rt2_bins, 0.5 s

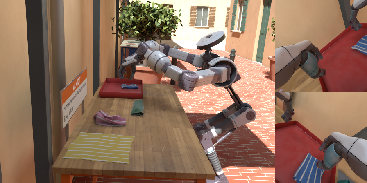R 842 -52 1002, 9 1 -100, 98 16 9, 45, tips 21 25 153, 30 91 154, 6 91 154. L 848 200 1003, 9 -1 -100, -98 19 -9, 44, tips 21 -26 153, 30 -91 155, 6 -91 155. Base. Camera 802 2340 1459, -2 -97 -26, -100 1 4

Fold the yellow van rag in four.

0 128 128 128 128 128 128 158 128 128 128 128 128 128 128 128 128 128 128 128 128 128 128 160 128 128 128 128 128 128 128 128 128 129 175 128
